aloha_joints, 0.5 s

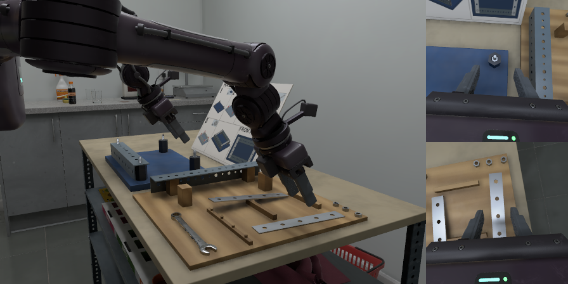R joints 82 68 -89 90 -56 -16 -68, 609 -405 69, 50 -4 -87, -9 -100 0, 46. L joints 110 10 -109 107 -72 -22 3, 515 -12 129, 58 -1 -82, -4 -100 -1, 60. Torso joints 722. Base. Camera 162 -903 309, 45 87 -20, 89 -46 -1
[1.912, 0.183, -1.910, 1.864, -1.258, -0.376, 0.061, 0.54, 1.428, 1.188, -1.554, 1.565, -0.970, -0.271, -1.186, 0.42, 0.722, 0.000, 0.000, 0.000]

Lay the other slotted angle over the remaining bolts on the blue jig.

[1.832, -0.194, -1.926, 1.365, -1.218, -0.283, -0.010, 0.54, 1.419, 1.186, -1.559, 1.560, -0.953, -0.275, -1.187, 0.42, 0.720, 0.000, 0.000, 0.000]
